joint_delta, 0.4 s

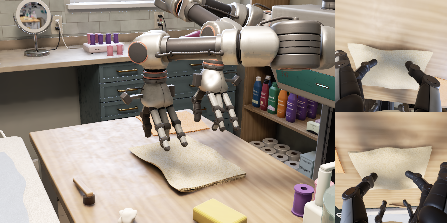R joints 109 16 -105 121 94 -72 9, 483 3 112, 12 3 -99, -5 100 2, 64, tips 0 -42 145, 23 102 129, 0 40 147, -23 102 129. L joints 98 6 -104 54 -77 85 -40, 643 14 97, 0 3 -100, 6 -100 -3, 65, tips 0 42 145, 23 -99 132, 0 -40 147, -23 -103 129. Torso joints 654. Base. Camera 1076 928 506, -43 -84 -32, -89 45 1

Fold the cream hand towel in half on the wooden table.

R475501483501467517503499t500499500i500500500m500500500r500500500 L457506485513475456514499t500500500i500496496m500500500r500500500 B500500500
